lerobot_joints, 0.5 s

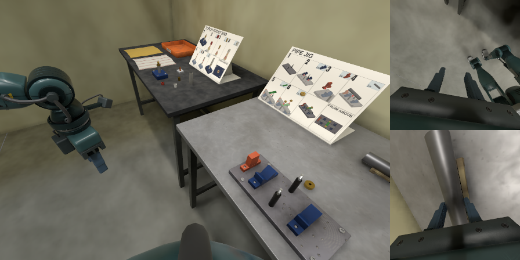R joints 53 78 -67 65 -108 62 142, 430 -682 857, 16 -30 -94, -47 81 -34, 42. L joints 119 59 -121 120 -80 79 16, 386 254 984, 0 0 -100, -65 -76 0, 46. Torso joints 399. Base. Head 0 41. Camera 113 0 1335, 75 0 -66, 0 -100 0
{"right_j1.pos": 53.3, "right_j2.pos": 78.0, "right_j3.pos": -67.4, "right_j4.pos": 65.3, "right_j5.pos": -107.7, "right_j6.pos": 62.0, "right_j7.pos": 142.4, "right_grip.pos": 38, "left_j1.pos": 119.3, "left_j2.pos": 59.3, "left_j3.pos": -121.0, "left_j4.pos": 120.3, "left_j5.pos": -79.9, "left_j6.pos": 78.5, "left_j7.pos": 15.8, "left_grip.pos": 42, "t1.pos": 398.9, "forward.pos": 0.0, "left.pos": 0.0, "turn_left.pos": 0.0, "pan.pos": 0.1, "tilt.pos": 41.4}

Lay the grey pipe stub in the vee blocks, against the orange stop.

{"right_j1.pos": 54.9, "right_j2.pos": 79.5, "right_j3.pos": -66.4, "right_j4.pos": 67.6, "right_j5.pos": -108.1, "right_j6.pos": 64.8, "right_j7.pos": 142.7, "right_grip.pos": 29, "left_j1.pos": 119.4, "left_j2.pos": 59.6, "left_j3.pos": -121.0, "left_j4.pos": 120.5, "left_j5.pos": -80.0, "left_j6.pos": 78.5, "left_j7.pos": 15.7, "left_grip.pos": 42, "t1.pos": 399.0, "forward.pos": 0.0, "left.pos": -0.1, "turn_left.pos": 0.0, "pan.pos": 0.0, "tilt.pos": 41.3}
